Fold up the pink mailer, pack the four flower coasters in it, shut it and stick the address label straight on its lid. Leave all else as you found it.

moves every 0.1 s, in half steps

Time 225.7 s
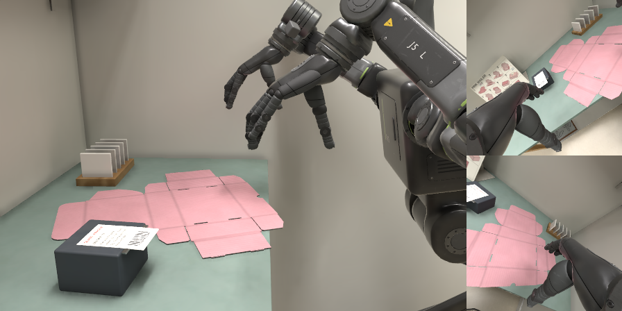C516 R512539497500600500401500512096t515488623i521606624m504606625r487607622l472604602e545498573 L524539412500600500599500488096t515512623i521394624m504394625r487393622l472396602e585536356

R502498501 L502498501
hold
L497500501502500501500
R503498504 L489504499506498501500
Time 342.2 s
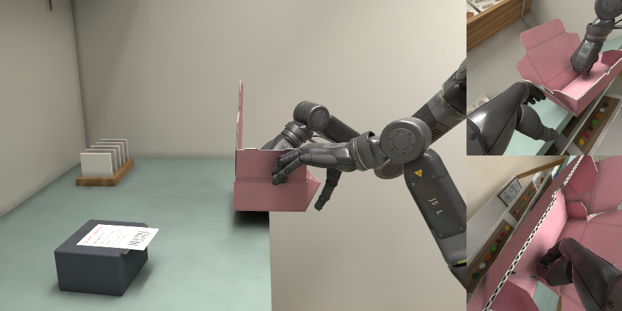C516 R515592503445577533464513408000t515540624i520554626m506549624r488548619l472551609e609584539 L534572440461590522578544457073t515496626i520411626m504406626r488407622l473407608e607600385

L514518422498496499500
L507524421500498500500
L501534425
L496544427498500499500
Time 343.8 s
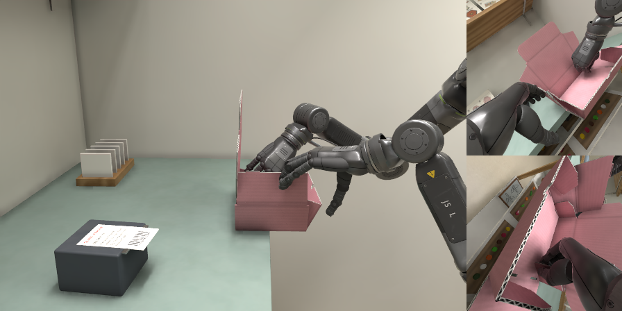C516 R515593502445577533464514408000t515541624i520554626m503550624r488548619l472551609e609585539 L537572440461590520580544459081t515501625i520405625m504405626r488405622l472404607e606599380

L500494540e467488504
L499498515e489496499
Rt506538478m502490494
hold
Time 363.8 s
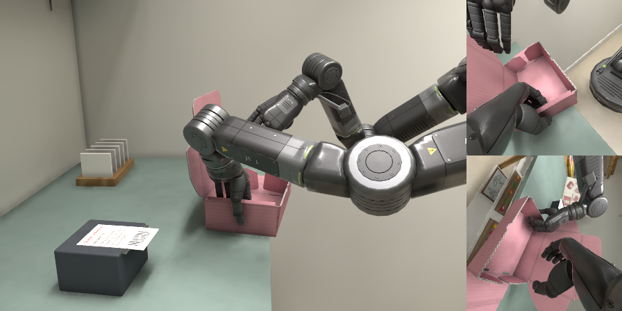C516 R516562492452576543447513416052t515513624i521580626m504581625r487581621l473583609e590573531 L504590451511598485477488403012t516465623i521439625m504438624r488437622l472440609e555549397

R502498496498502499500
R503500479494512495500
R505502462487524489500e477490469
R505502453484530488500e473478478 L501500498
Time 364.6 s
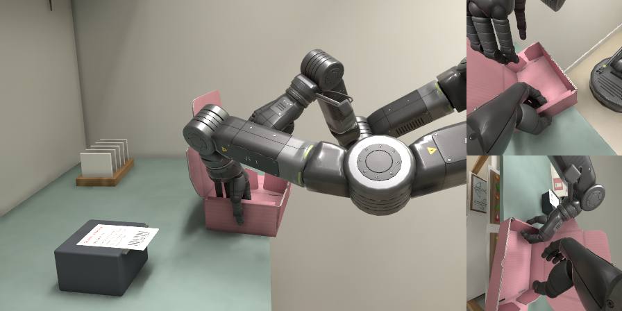C516 R518564477478589539422507438052t515513624i521580626m504581625r487581621l473583609e582566524 L504590451511598485477488403012t516465623i521439625m504438624r488437622l472440609e555549397

R506504456480530495500e481474493
R506504456478532494500e482476491
R507502459478532496500e484478492
R507502459479530498500e486478493
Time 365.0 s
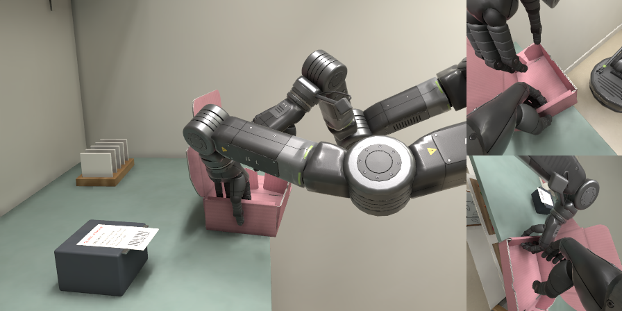C516 R519566469488595530411503455052t515513624i521580626m504581625r487581621l473583609e578561523 L504590451511598485477488403012t516465623i521439625m504438624r488437622l472440609e555549397

R508502457480530499500e486478493
R508504457479530501500e487478491
R508504457479532501500e488478492
R509504460479532503500e489478490
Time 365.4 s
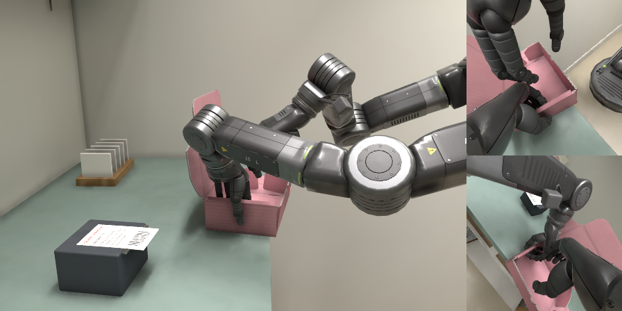C516 R521567457494599515402497480052t515513624i521580626m504581625r487581621l473583609e575556521 L504590451511598485477488403012t516465623i521439625m504438624r488437622l472440609e555549397

R509504460479530503500e489480490
R510504458479530506500e488478488
R510504461481528506500e487478485
R507500477488518505500e492488489
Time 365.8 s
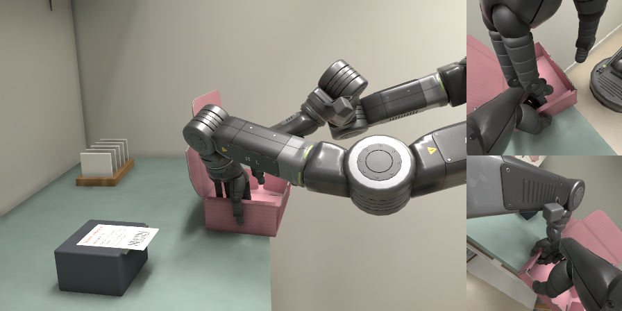C516 R523569448492600503400492502052t515513624i521580626m504581625r487581621l473583609e573551518 L504590451511598485477488403011t516465623i521439625m504438624r488437622l472440609e555549397

R504498493e497496496
hold
R502498501
hold
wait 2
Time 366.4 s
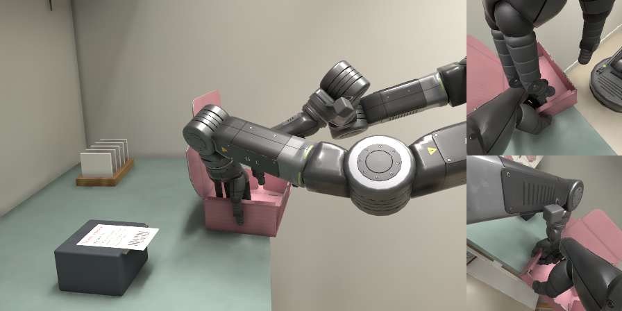C516 R523568448492600502400492503052t515513624i521580626m504581625r487581621l473583609e572551518 L504590451511598485477488403011t516465623i521439625m504438624r488437622l472440609e555549397

R503500504
hold
R502498501
hold
hold
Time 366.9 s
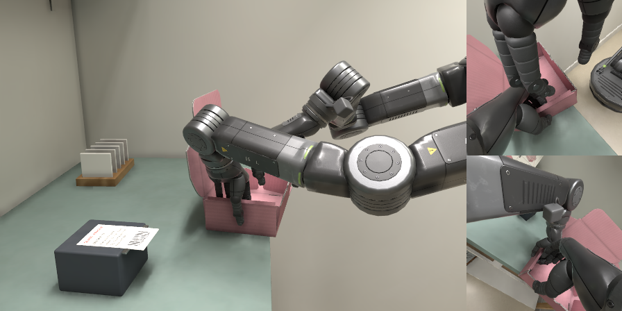C516 R523569448492600502400492503052t515513624i521580626m504581625r487581621l473583609e572551518 L504590451511598485477488403011t516465623i521439625m504438624r488437622l472440609e555549397

R503518504e501498512
R503538508e505498522
R503538508e506504519
R505528504e506510510
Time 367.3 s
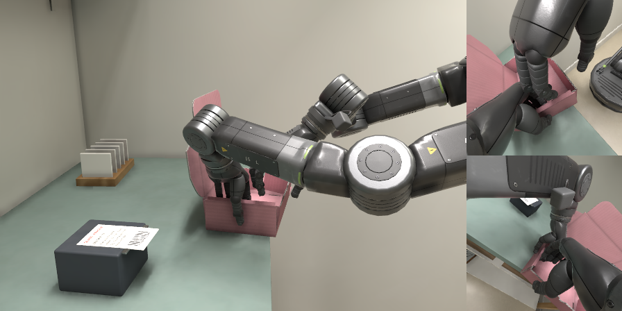C516 R523576450492600502400492503052t515513624i521580626m504581625r487581621l473583609e573551521 L504590451511598485477488403011t516465623i521439625m504438624r488437622l472440609e555549397

R505522504e506512505
R503518504e506510505
R503518504
R504524506
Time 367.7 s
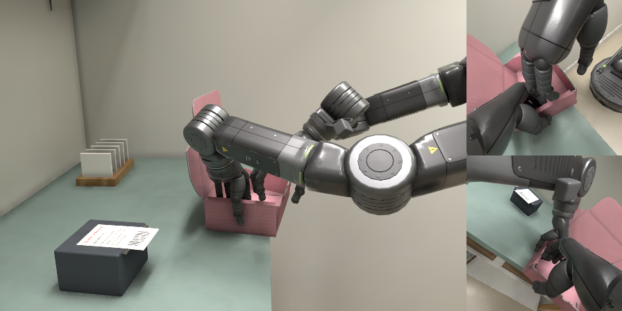C516 R523578450490600501401490503052t515513624i521580625m504581625r487581621l473583609e574553522 L504590451511598485477488403011t516465623i521439625m504438624r488437622l472440609e555549397

hold
R502522505 Lt502493498r500501500
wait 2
Lt502493498r500501500
hold
R503520504i500501501 Lr500502499
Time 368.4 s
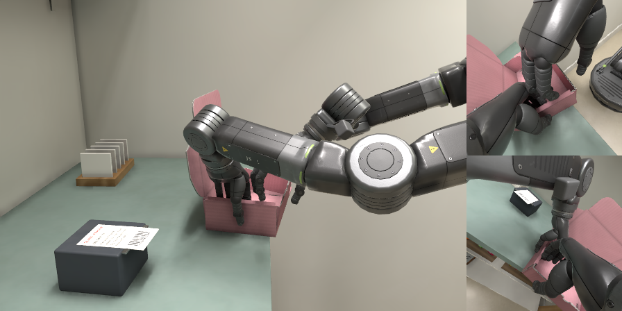C516 R523578450488599501401488503052t515513624i521580625m504581625r487581621l473583609e575553523 L504590451511598485477488403010t516464623i521439625m504439624r488438622l472440609e555549397

R503506504 Lm501502500
R503490504 L502500501
R503474504i500501501 L502510501r500501500
R504464502 L503518499t501492498r500500501l500501500
